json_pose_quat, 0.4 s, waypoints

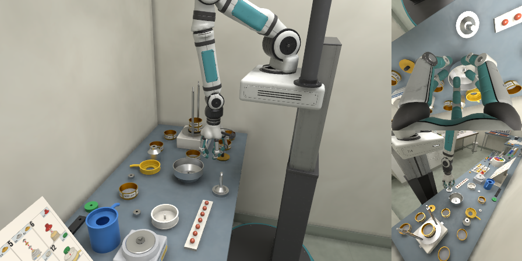R 283 140 155, 0 -1 -100, 95 33 0, 40, tips 0 -28 147, 26 -8 147, 16 23 147, -16 22 146, -26 -9 147. Base. Camera -49 1170 749, 34 -85 -41, -93 -38 1
{"arm": {"position": [0.283, 0.140, 0.155], "rotation": [0.004, 0.581, 0.814, -0.002], "gripper": 0.040, "thumb": [0.000, -0.028, 0.147], "index": [0.026, -0.008, 0.147], "middle": [0.016, 0.023, 0.147], "ring": [-0.016, 0.022, 0.146], "little": [-0.026, -0.009, 0.147]}, "base": [0.000, 0.000, 0.000]}

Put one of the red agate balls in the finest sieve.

{"arm": {"position": [0.253, 0.267, 0.129], "rotation": [0.000, 0.555, 0.832, 0.002], "thumb": [0.000, -0.027, 0.147], "index": [0.026, -0.009, 0.147], "ring": [-0.017, 0.022, 0.147]}}
